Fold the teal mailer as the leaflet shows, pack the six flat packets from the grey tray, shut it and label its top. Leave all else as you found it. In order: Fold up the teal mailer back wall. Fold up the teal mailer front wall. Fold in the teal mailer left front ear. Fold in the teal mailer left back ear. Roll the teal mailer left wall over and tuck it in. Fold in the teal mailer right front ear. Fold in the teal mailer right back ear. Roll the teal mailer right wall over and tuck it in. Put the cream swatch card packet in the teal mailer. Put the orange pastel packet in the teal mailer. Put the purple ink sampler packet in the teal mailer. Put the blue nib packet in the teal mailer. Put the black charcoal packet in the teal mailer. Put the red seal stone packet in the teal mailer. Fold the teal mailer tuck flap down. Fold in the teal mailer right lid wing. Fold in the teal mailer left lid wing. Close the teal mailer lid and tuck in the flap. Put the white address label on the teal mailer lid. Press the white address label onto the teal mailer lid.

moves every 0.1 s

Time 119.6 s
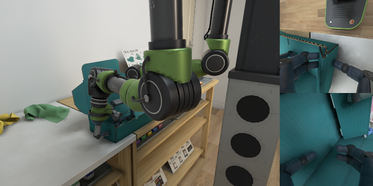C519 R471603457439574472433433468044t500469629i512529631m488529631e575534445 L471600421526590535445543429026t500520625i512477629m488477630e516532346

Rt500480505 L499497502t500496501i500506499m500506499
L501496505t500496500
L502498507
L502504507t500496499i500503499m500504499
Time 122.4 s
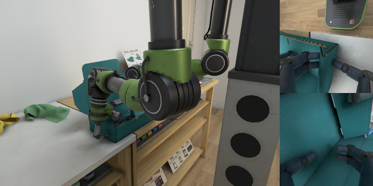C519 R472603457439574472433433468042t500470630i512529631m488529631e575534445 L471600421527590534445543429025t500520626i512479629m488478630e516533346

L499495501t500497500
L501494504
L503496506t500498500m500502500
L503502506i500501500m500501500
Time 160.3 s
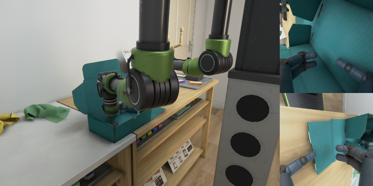C519 R517601498462578451452438438045t500467630i512529630m488528630e576534443 L473603457512574566486567427042t500530629i512471631m488471630e507534358

R492482491509500493500
R490481488511500492500t500504499
R487481485511500491500
R485483481512500491500t500506499
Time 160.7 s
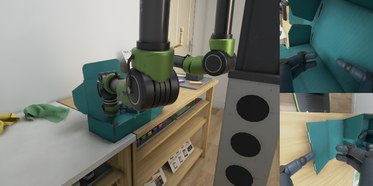C519 R515594495470588462446452431046t500466630i512529630m488528630e579533440 L473603457512574566486567427042t500530629i512471631m488471630e507534358

R482485478512500490500t500507499
R480488476513500490500t500507499
R479493473512500490500t500507499
R478498473510500492500t500506499
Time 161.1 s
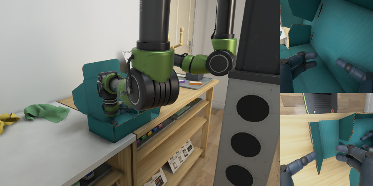C519 R510590489480595475442468425041t500471628i512529630m488528630e581533441 L473603457512574566486567427042t500530629i512471631m488471630e507534358

R479502473506500494500t500504500
R480505474503500497500t500501501
R481508476t500498502
R483511478498499501500t500496503
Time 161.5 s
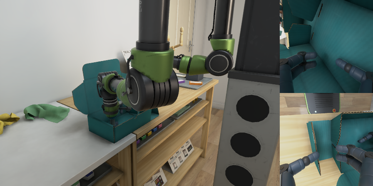C519 R503590481485597482440477423036t500476627i512529630m488528630e580533443 L473603457512574566486567427041t500530629i512471631m488471630e507534358

R485514481496500502500t500495503
R487517483494500504500t500494504
R489520486492500505500t500493504
R492517490493500505500t500491504
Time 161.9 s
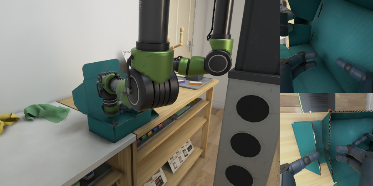C519 R498595474482596477441471424035t500476628i512529630m488528630e578534444 L473603457512574566486567427041t500529629i512471631m488471630e507534358

R496512495t500489504 Lt500521505
Rt500492502
hold
hold
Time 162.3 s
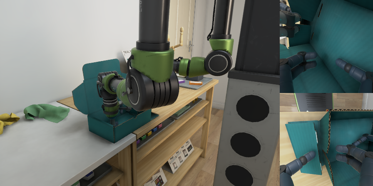C519 R498597473479594474442467426046t500466631i512529630m488528630e579534444 L473603457512574566486567427041t500529629i512471631m488471630e507534358

R505492507503500497500t500499500
R511482514506500495500t500500499
R518474521504500497500t500501499 Lt500522505
R522472525499500501500t500502499
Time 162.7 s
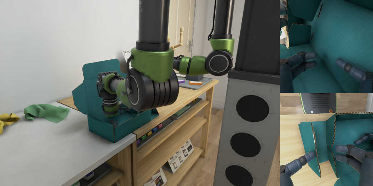C519 R502591478482596478441472424046t500466631i512529630m488528630e580533443 L473603457512574566486567427041t500529629i512471631m488471630e507534358

R528476530494500505500t500503499
R532482535492500506500t500504499
R537491539491500507500
R539500540491500507500
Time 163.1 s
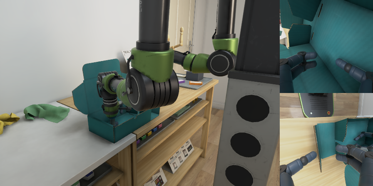C519 R513586490475592468444460428042t500470630i512529630m488528630e582533439 L473603457512574566486567427041t500530629i512471631m488471630e507534358

R535516533489500508500
R528530523488500510500
R512539510486500511500
R496540498486500511500
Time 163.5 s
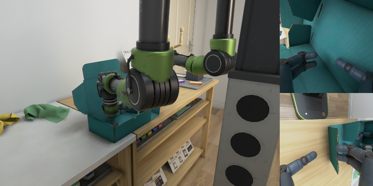C519 R521593496466584457449445434042t500470629i512529630m488528630e579533438 L473603457512574566486567427041t500530629i512471631m488471630e507534358

R483532488489500509500
R476523481492500506500
R473514479495501504500
R475510479497500503500 Lt500523505
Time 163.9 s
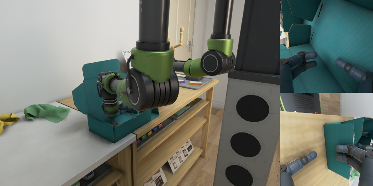C519 R514602490459574447455433441042t500470629i512529630m488528630e577533441 L473603457512574566486567427041t500530629i512471631m488471630e507534358

R478507483m500501500
R483505485499500501500
R487503488
R490502490
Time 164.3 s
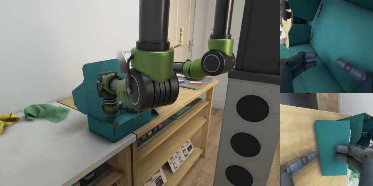C519 R508604486458573446456432442041t500471629i512529630m488528630e578533441 L473603457512574566486567427041t500530629i512471631m488471630e507534358

R493501493
R496501496t500499501i500500501
Rm500502501
R498500499500500499500t500498501
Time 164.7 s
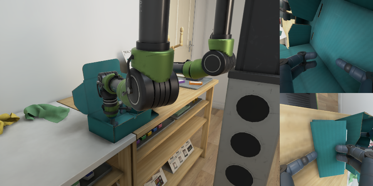C519 R507604484458573446456432442041t500471629i512528630m488529630e578533441 L473603457512574566486567427041t500530629i512471631m488471630e507534358

R498497499502500498500i500501501
R497492498505500496500m500501501
R496487496508500494500
R495483494510500492500
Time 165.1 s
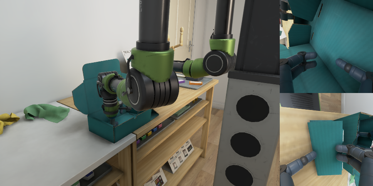C519 R507601484462578451452438438043t500469630i512529631m488529631e579533440 L473603457512574566486567427041t500530629i512471631m488471630e507534358

R493482492512500491500t500501500i500501500
R491482490513500490500
R489482487514500489500
R488483486514500488500m500499500
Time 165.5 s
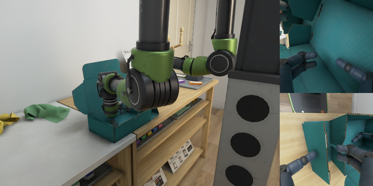C519 R504595481472589464446455429044t500469630i512529631m488530631e581533440 L473603457512574566486567427041t500530629i512471631m488471630e507534358

R486484483514500488500t500501499m500499499
R485486483514500489500
R489491487510500493500 Lt500524504
hold
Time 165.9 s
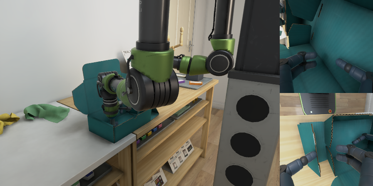C519 R501591476482596478441471424043t500469629i512529631m488529630e580533443 L473603457512574566486567427042t500530629i512471631m488471630e507534358

R497499498
hold
Rt500501500
hold
Lt500523505
hold
R499501500 Lt500522505
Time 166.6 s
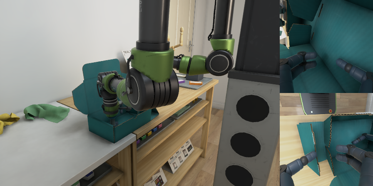C519 R500591476482596479441472424042t500470629i512529631m488529630e580533443 L473603458512574566486567427042t500530629i512471631m488471630e507534358

R499501500500500499500
hold
hold
hold
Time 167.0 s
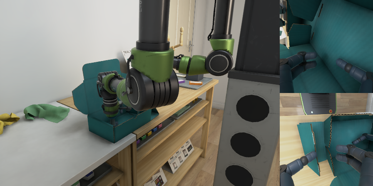C519 R500591476483596479441473424042t500470629i512529631m488529630e579533443 L473603458512574566486567427042t500530629i512471631m488471630e507534358

R508493510497501502500
R518486522495501504500
R529485533493501506500
R535489539493501506500
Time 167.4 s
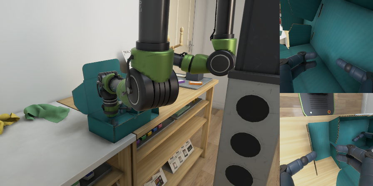C519 R507587483478594473442465426042t500470629i512529631m488529630e581533441 L473603457512574566486567427042t500530629i512471631m488471630e507534358

R540496541492501506500
R540504540491500507500
R534519531489500509500 Lt500521505
R525533520487500511500t500499500
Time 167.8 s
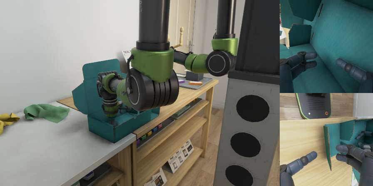C519 R518588494471588464445453431042t500470629i512529631m488529630e581533438 L473603457512574566486567427042t500530629i512471631m488471630e507534358

R508540506486500511500
R492539495487500511500
R479530486489500509500
R473521480492501506500
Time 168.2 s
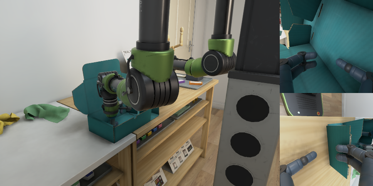C519 R517601493459576449453435441043t500470629i512529631m488529630e578533440 L473603457512574566486567427042t500530629i512471631m488471630e507534358

R473513479i500499499
R476509480498500502500
R480506484
R484504486
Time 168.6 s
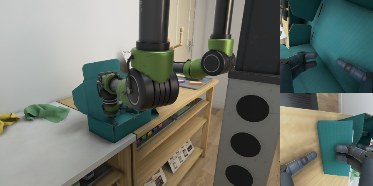C519 R509604487458573447455432442041t500470629i512528630m488528630e578533441 L473603457512574566486567427042t500530629i512471631m488471630e507534358

R487502488i500500501m500501501
R490502489
Rt500499501i500501501
hold
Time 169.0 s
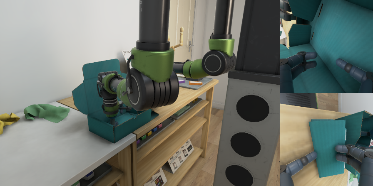C519 R507604484457574447454432442041t500470629i512528630m488529630e578533441 L473603457512574566486567427042t500530629i512471631m488471630e507534358

R497502497m500501501
R497501497t500499502 Lt500520505
R497497497502500498500i500502501
R496492496504500496500i500501501
R495488495507500494500
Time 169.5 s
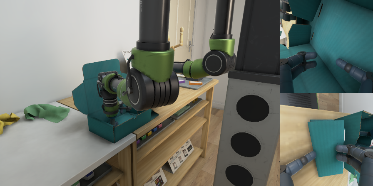C519 R506603484459576449453434441045t500467630i512529631m488529631e579533440 L473603457512574566486567427042t500530629i512471631m488471630e507534358

R494485493509500492500t500500501i500499500
R492483491511500491500t500504499i500497499m500497499
R490482489513500490500t500508497i500495498m500495498
R488482486514500489500t500511496i500494498m500493498
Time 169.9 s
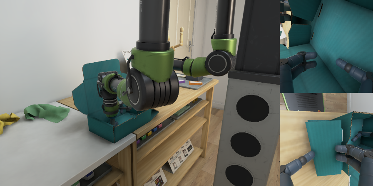C519 R505598482467585459447447433044t500466631i512527630m488527630e581533440 L473603457512574566486567427042t500530629i512471631m488471630e507534358

R486483484514500488500m500495498
R484485481514500488500t500507497i500498500m500498500
R484488480513500489500t500503499i500501501m500501501
R487493485509500493500t500501500i500502501m500502501
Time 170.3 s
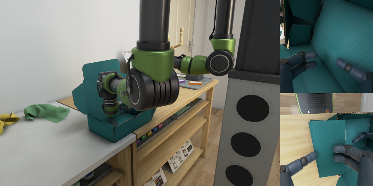C519 R501592477480595475441468426035t500471627i512523629m488523629e580533443 L473603457512574566486567427042t500530629i512471631m488471630e507534358

Rt500499502i500503501m500503501
R496501496501500499500t500498502
Ri500503501
Rm500502500
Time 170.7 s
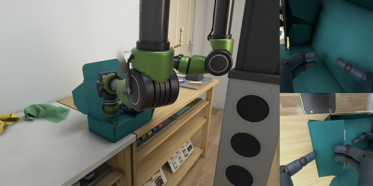C519 R500591476483596479440473425039t500469628i512525630m488525630e579533444 L473603457512574566486567427042t500530629i512471631m488471630e507534358

Rt500499501
R504504503496500503500
R513506511491500507500t500500501
R522511517486500511500t500502500m500499500
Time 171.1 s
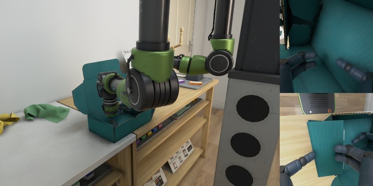C519 R501591477480595476441469426042t500468629i512526630m488527630e580533443 L473603457512574566486567427042t500530629i512471631m488471630e507534358

R528516519483500513500i500500501
R526518516482500514500i500501500m500501500
R520516511482500514500t500501501i500503501m500503501
R512513505483500514500i500504501
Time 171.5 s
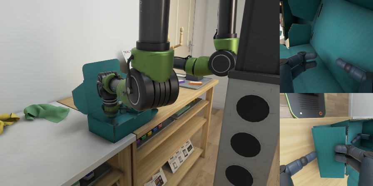C519 R509596481468585459447448433040t500470628i512527630m488527630e583533438 L473603457512574566486567427042t500530629i512471631m488471630e507534358

R506510501483501514500
R503508498483501514500
R501507496482500514500
R500504492483500514500i500501500
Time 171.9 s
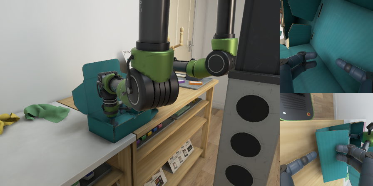C519 R511599481453566441459425449042t500470629i512530631m488529631e580533437 L473603457512574566486567427042t500530629i512471631m488471630e507534358

R500499487484500514500
R498493483487500512500
R496488481489500509500i500499500
R491484481493500505500
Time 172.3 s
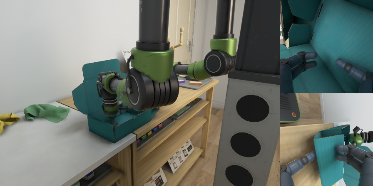C519 R511597477445549432470413461043t500470629i512530631m488529631e580533437 L473603457512574566486567427042t500530629i512471631m488471630e507534358

R488483481497500502500
R485484480502500498500
R484487479508500493500
R484490480512500490500
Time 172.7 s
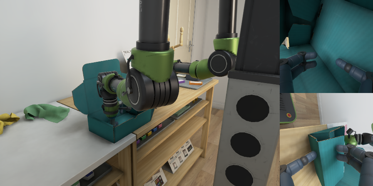C519 R506591469445549432470413462043t500470629i512530631m488529631e583533434 L473603457512574566486567427042t500530629i512471631m488471630e507534358

R486493483515500487500
R488496486517500487500
R490499489518500486500
R492500492515500489500
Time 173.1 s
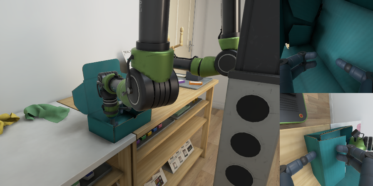C519 R503590464455568443457427446044t500469630i512529631m488529631e588532435 L473603457512574566486567427042t500530629i512471631m488471630e507534358

R495500496509500493500
Rt500502500
Lt500521505
Rt500503499
hold
R499501500
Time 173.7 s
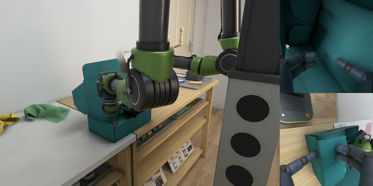C519 R502590464459575449453434441043t500470630i512529631m488529631e589532436 L473603457512574566486567427042t500530629i512471631m488471630e507534358

R498504500501500499500
R498508500503500498500
R497511500504499497500
R498513500504499497500
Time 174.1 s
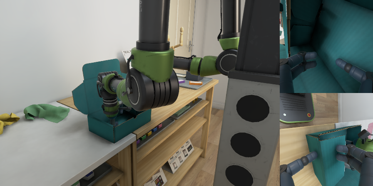C519 R502592464460577450452436440041t500471629i512529631m488529631e589532437 L473603457512574566486567427042t500530629i512471631m488471630e507534358

R498513500504500496500
R498513500504500496500i500499500
R498509499504500497500t500499501
hold
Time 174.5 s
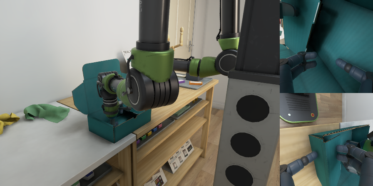C519 R501596464464581454450441436041t500471629i512529631m488529631e588532438 L473603457512574566486567427042t500530629i512471631m488471630e507534358

hold
hold
R499505500502500498500t500499500i500499499
R498509500504500496500
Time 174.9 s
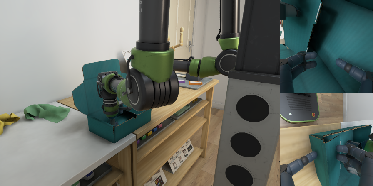C519 R501597464464582455449443435042t500471629i512529631m488529631e588532438 L473603457512574566486567427042t500530629i512471631m488471630e507534358

R498512499506500495500
R498512499508500494500
R499512499508500493500
R499511499508500493500
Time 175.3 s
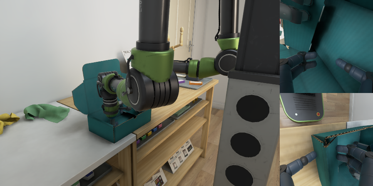C519 R501600464469587461446450432043t500470629i512529630m488529631e587533440 L473603457512574566486567427042t500530629i512471631m488471630e507534358

R499509500506500495500i500499501
Lt500522505
hold
R499501500m500499499
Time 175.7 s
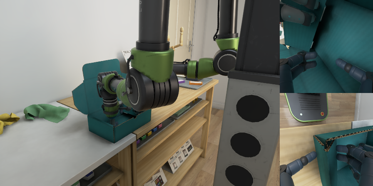C519 R501603464474591467444458429043t500470629i512529631m488529631e586533441 L473603457512574566486567427042t500530629i512471631m488471630e507534358

hold
hold
R501502502t500505500
R503503503i500500501
R504504505499500500500t500505500i500500499
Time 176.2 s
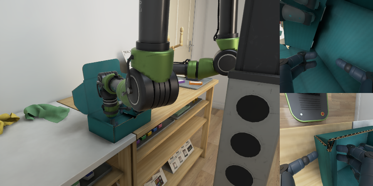C519 R502603464474591467444458429040t500473629i512529631m488529630e586533441 L473603457512574566486567427042t500530629i512471631m488471630e507534358

R505505505t500502499i500497499m500498500
R505505505499500501500t500507496i500492497m500493498
R506504505t500512493i500487495m500488496
R506504505t500512493i500487495m500488495
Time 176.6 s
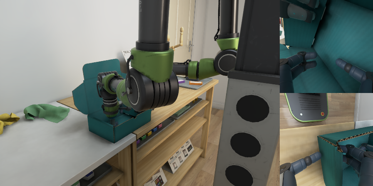C519 R503604465473590466445456429027t500483625i512527630m488527630e587533440 L473603457512574566486567427042t500530629i512471631m488471630e507534358

R507504506t500510496i500486495m500487496
Ri500486495m500487496
Rt500504500i500486495m500487496
Rt500504500i500487495m500487495
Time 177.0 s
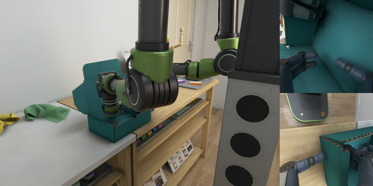C519 R504605466473590466444457429014t500490622i512521630m488521630e587533440 L473603457512574566487567427041t500529629i512471631m488471630e507534358

R504500503t500504500i500487495
Rt500504499i500487495m500488495
hold
hold
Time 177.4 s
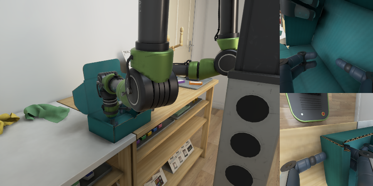C519 R504605466473590466444457429011t500492623i512519631m488519630e587533440 L473603457512574566487567427041t500530629i512471631m488471630e507534358

Lt500523505
hold
Rm500490495
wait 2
R503497502
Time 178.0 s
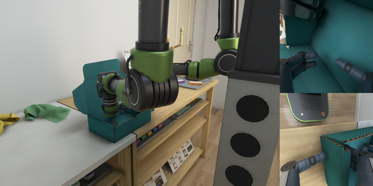C519 R504605466473590466444457429010t500492623i512519631m488519630e587533440 L473603457512574566487567427041t500530629i512471631m488471630e507534358

R503495502
R503495502t500504498
Rt500506498i500487494m500488495
hold
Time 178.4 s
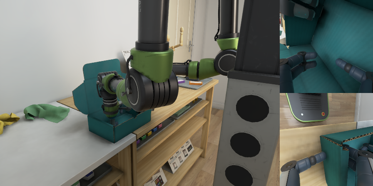C519 R504605466473590466444457429010t500491624i512518632m488518631e587533440 L473603457512574566487567427041t500530629i512471631m488471630e507534358

R503496502t500507497i500487493m500488494
hold
R503497502
hold
Rt500507495
Lt500524505
hold
R503499502
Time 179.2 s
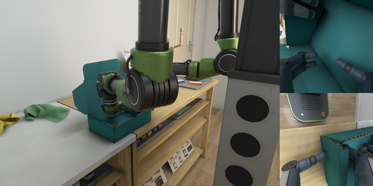C519 R504605466473590466444457429009t500492624i512518632m488518632e587533440 L473603457512574566487567427041t500530629i512471631m488471630e507534358

R503503502
R503508502
R503511502 Lt500524504
R502514501t500505498i500487493m500488494
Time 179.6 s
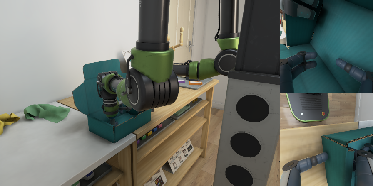C519 R504606467473590466445457429004t500495621i512516630m488516629e587532440 L473603457512574566486567427042t500530629i512471631m488471630e507534358

R502517500t500504500i500488495m500489496
R502519500t500503502m500488495
R501517500
R501516500
